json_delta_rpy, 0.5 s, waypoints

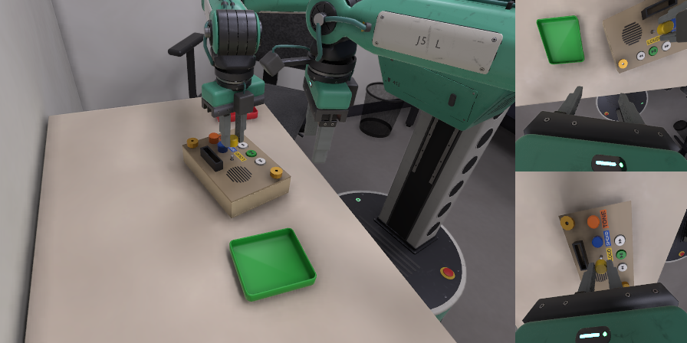R 592 -110 104, 1 0 -100, -100 -2 -1, 22. L 527 53 171, 0 0 -100, -51 -86 0, 70. Base. Camera 902 397 506, -46 -62 -63, -83 56 6

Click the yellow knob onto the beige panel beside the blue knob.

{"right": {"position": {"x": 1.1, "y": 1.7, "z": -44.0}, "rotation": {"roll": 0.0, "pitch": 0.0, "yaw": 1.2}, "grip": 0.00}, "left": {"position": {"x": 0.7, "y": -0.2, "z": -0.5}, "rotation": {"roll": -0.1, "pitch": -0.1, "yaw": 0.1}}, "base": {"forward": 0.0, "left": 0.2, "turn_left": 0.0}}
